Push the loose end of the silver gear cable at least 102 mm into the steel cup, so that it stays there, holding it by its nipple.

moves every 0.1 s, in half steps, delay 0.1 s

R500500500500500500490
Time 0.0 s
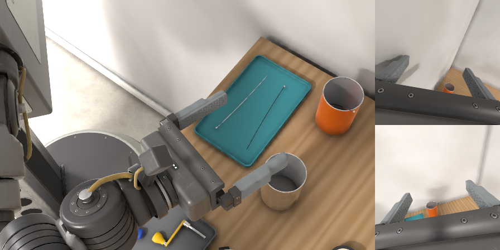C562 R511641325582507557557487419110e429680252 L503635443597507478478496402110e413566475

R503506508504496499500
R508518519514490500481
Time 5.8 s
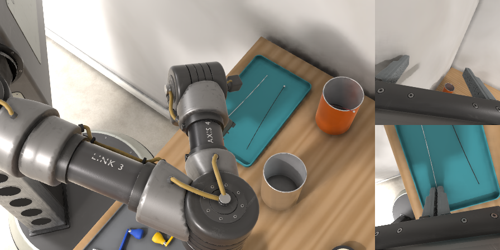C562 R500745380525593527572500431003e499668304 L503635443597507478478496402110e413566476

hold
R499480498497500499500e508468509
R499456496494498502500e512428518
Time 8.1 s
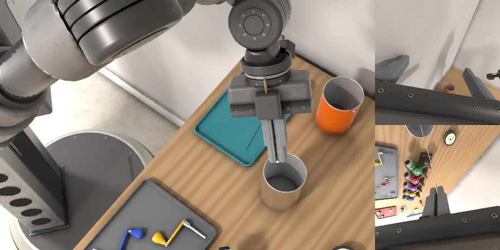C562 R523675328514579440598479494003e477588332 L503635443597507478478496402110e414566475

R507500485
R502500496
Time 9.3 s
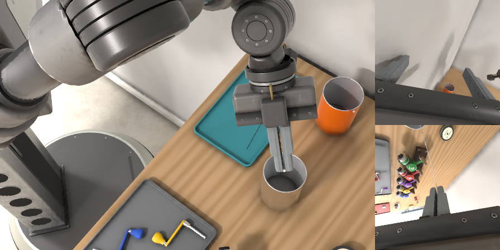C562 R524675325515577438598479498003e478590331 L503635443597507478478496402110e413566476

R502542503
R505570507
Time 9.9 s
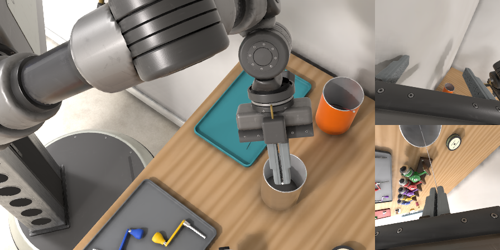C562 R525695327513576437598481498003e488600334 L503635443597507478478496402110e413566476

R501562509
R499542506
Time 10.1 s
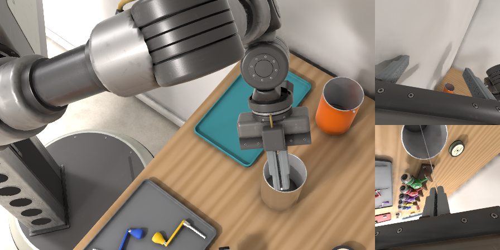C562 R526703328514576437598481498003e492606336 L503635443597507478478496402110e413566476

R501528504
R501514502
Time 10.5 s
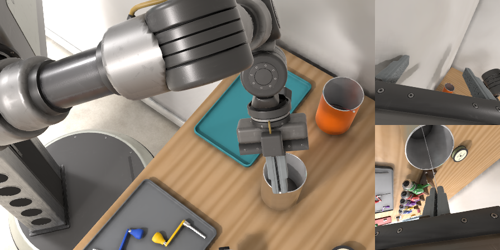C562 R526708328514576437598480498003e495611337 L503635443597507478478496402110e413566476

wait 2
R500500500500500500513
hold
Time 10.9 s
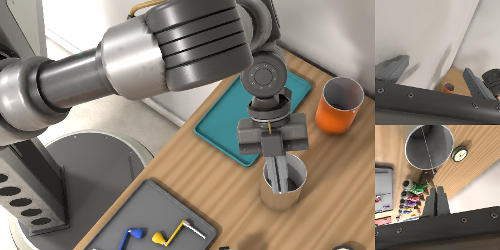C562 R526708328514576437598480498003e495611337 L503635443597507478478496402110e413566476

hold
hold
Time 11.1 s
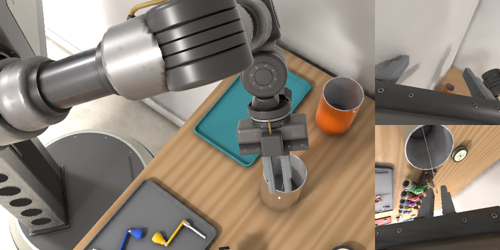C562 R526708328514576437598480498016e495611337 L503635443597507478478496402110e413566476

R499496503500500500532
R497478514
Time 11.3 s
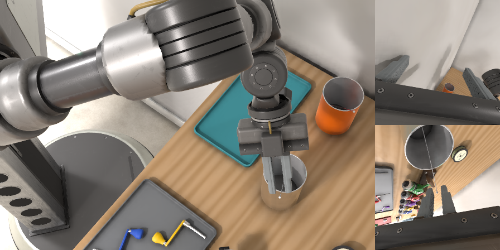C562 R526708328514576437598480498022e495611337 L503635443597507478478496402110e413566476

R493456529500500500540e481466522
R489432544500500500536e466442545
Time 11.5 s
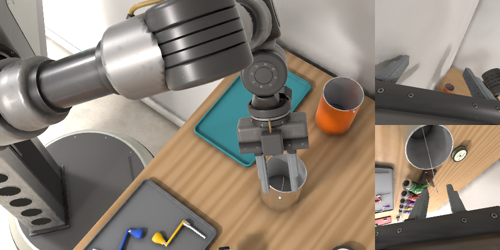C562 R526707329514576437598480498044e495610337 L503635443597507478478496402110e413566476

R485416556500502500540e456434552
R485408563500502500537e447432561
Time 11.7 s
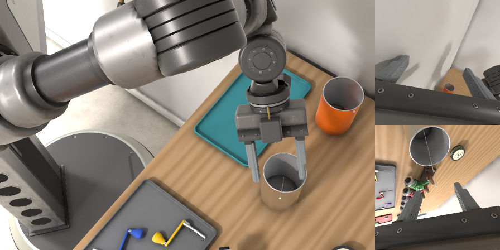C562 R525701333514576437598480498073e492605341 L503635443597507478478496402110e413566476

R487414562e446438559
R490432548e455454548
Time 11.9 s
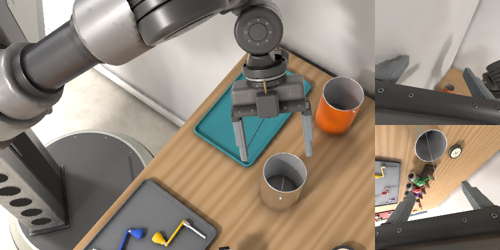C562 R523689341514576437598480497108e484595350 L503635443597507478479496402110e413566476

R492452535
R497476517
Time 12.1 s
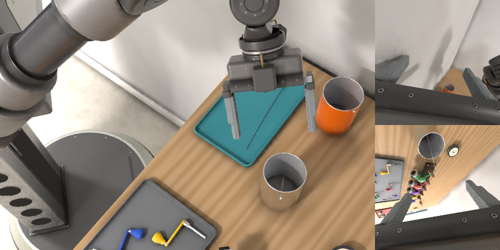C562 R522684345514576437598480497110e481592352 L502635443597507478478496402110e413566475

hold
hold
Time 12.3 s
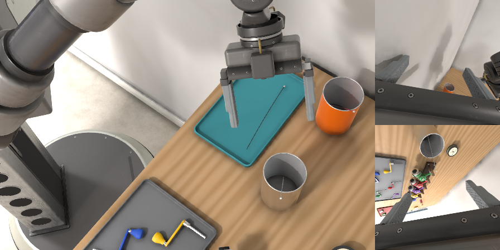C562 R521681348513576437598480497110e479591354 L503635443597507478478496402110e413566476

hold
hold
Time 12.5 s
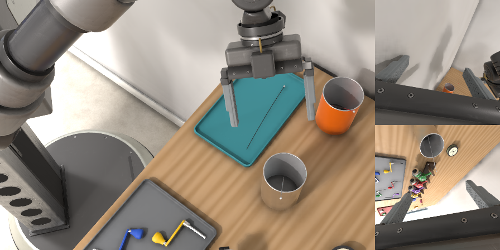C562 R522681347513576437598480497110e480591354 L503635443597507478478496402110e413566476

hold
hold
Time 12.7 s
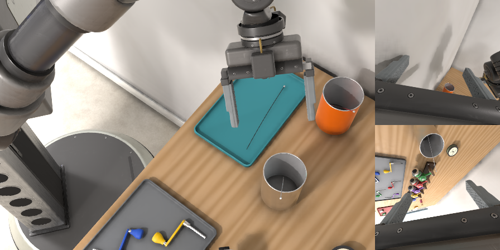C562 R522681347513576437598480497110e480591354 L503635443597507478478496402110e413566476

hold
hold
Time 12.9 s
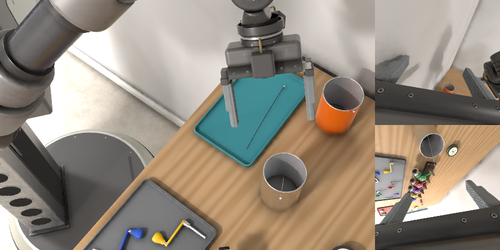C562 R522681347513576437598480497110e480591354 L503635443597507478478496402110e413566476

hold
hold
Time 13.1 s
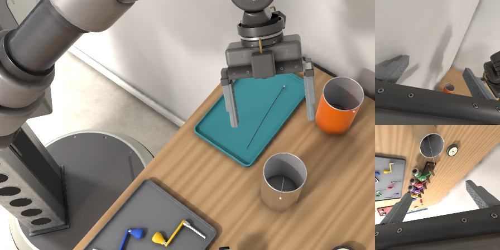C562 R522681347513576437598480497110e480591354 L503635443597507478478496402110e413566476

hold
hold
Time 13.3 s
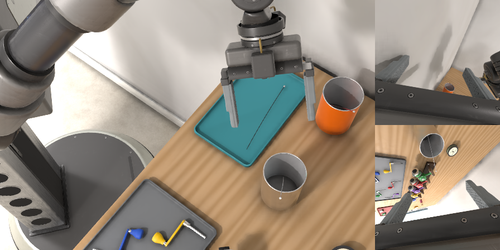C562 R522681347513576437598480497110e480591354 L503635443597507478478496402110e413566476

hold
hold
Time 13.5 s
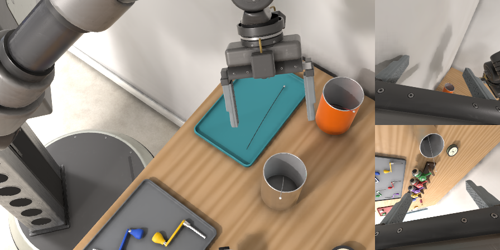C562 R522681347513576437598480497110e480591354 L503635443597507478478496402110e413566476

hold
hold
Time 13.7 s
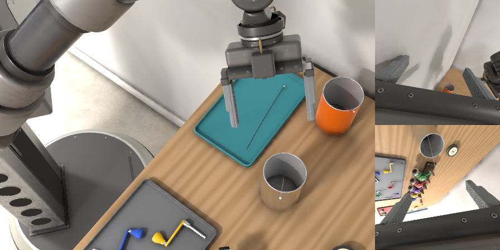C562 R522681347513576437598480497110e480591354 L503635443597507478478496402110e413566476

hold
hold
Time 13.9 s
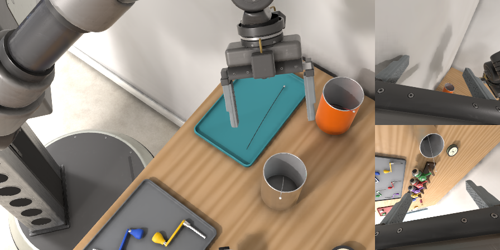C562 R522681347513576437598480497110e480591354 L503635443597507478478496402110e413566476

hold
hold
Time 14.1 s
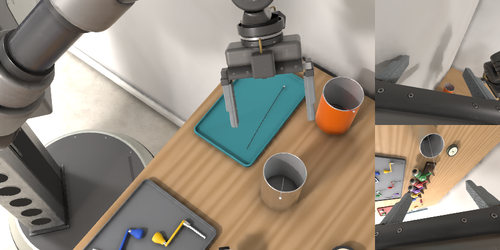C562 R522681347513576437598480497110e480591354 L503635443597507478478496402110e413566476

hold
hold
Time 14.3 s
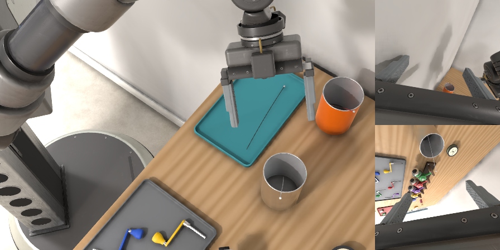C562 R522681347513576437598480497110e480591354 L503635443597507478478496402110e413566476

done
